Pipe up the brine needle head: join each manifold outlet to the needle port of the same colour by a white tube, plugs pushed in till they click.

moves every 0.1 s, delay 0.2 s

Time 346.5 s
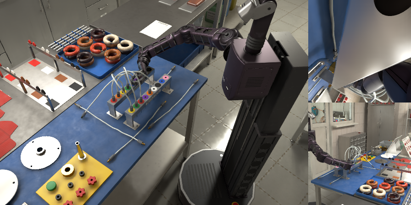C546 R472739516426519435566496425009t509529604i525549604m504552605r491536547l481535543e547702571

R500500499t500498500i501502500m500502500
R500499499t500496499i502503499m499504499
Rt501497499i502503499
R501499498t501497500i501503500m500503500
Ri500503500m500499500r500499501l500499501
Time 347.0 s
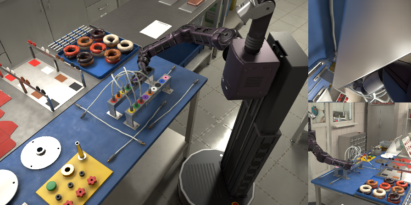C546 R472739516426520435565497424015t509526603i526552604m504555605r491536547l481535543e548701572

hold
R500497499
R500494499501500500500t501500500i498501501m501500500r500500501l501499502
R499487498503500499500t502500500i496501501r500499505l501499503
R498482497504500499500
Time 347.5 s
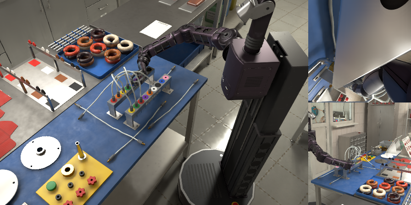C546 R472738516426520435565497424019t510523604i526555604m504555605r491535548l481534544e548701572

R496482496504500499500t502500501i497500501r500500503
R497487496i498500501r500500502l500500501
R498494497501500500500i498500500m501500500l500500501
R500497498r500500502l500500501
Rr500500502l500500501
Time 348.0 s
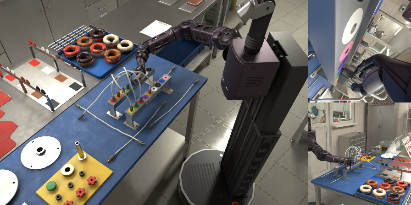C546 R471732515427524437565500424020t512523605i521556606m505555605r491534553l482533547e547697573

R501499499t500506500i500495500m500496501r500500502l501499503
hold
Rt500506500i500495500m500495500
Rt500506500i500495500m500494500
Rt500506500i500495500m500494500
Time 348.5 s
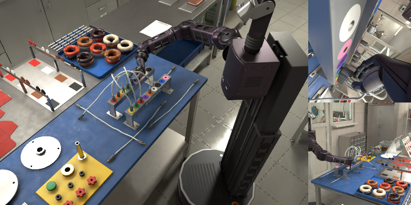C546 R471732515426524437565500424011t512528605i520552605m505552606r491534555l482532550e547696573

Rt500506500i500495500m500495500
Rt500506500m500494500
Rt500508499i499499499m500494499
Rt500505499m500492499
Rt501509497i499495498m499495497
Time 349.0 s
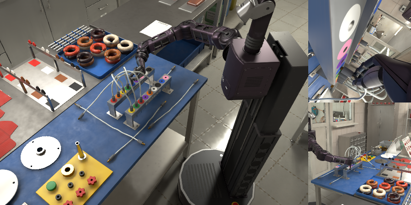C546 R471731515426524437565500424002t512532606i521548606m506546607r491534556l482532550e547696573

Rt501515495i499492498m499493496r500500498l500500498
Rt501515495
Rr500500497l501500498
Rl501501498
Rr500500498
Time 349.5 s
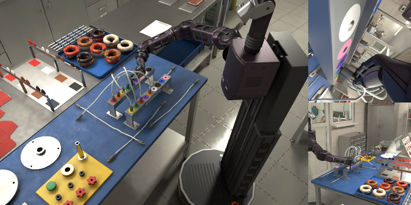C546 R471731515426524437565500424000t512533606i520547606m506545607r491534554l482532549e547696573

Rt501514495r500500498l500500498
R500502499t501515495r500500498l500500498
R501504500i498493498m499493496r500500498
R501507501r500500498l500500498
R501511501t502517494i498492497m498492496r500500498l500501498
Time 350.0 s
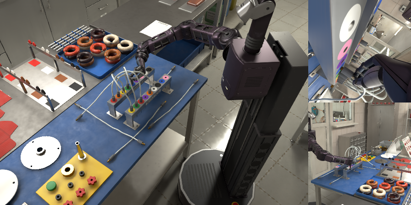C546 R471732515426524437565500424000t512533606i520547606m506545607r492534551l482533546e547697573

R500513501t502519493i498491496m498491495r500501498
R500515501t503520492m499490495
R500516501t505521492i498489496m500489495r500501499l500501499
R500517502t506521492m500488494r500501499
R499517502
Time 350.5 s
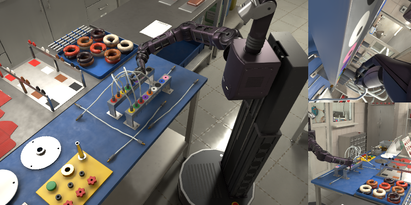C546 R471733515426522436565500424000t508536604i519547606m505544606r492535548l482534543e547698572

Rr500501499
Ri499488495
hold
hold
hold
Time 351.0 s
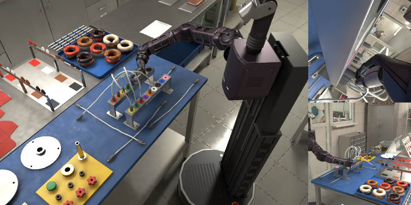C546 R471735515426522436565499424000t508536605i519547606m508544606r492536547l482535543e547699572

hold
hold
R500511501t507518493i499490496m497492495l500500501
R500509500t506504498i501499498m498500497r500498502l501499503
R500505500t505489500i501509499m499510499r500499505l501498506
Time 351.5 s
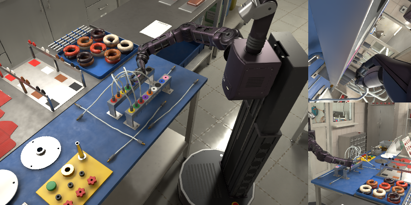C546 R471735515426522436565499424000t508536605i519547606m507544606r492536547l482535543e547699572

R502501500t506483500i501511499m499515499r500498507l500499504
R503496500t505482500i501513500m499514501
R503488499t501490500i501507500m499507500r500500504l500500501
R503489497t500497500i500502500r500500502l500500501
R502493498i500499500l500500501
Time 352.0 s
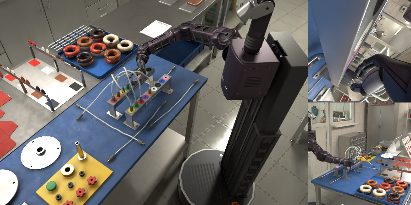C546 R471734516426524437565500424027t513520604i520560605m505559605r492533554l482533548e548698573

Rl500500501
Rl501499501
R503498501
R506495503
R511491507500501500500
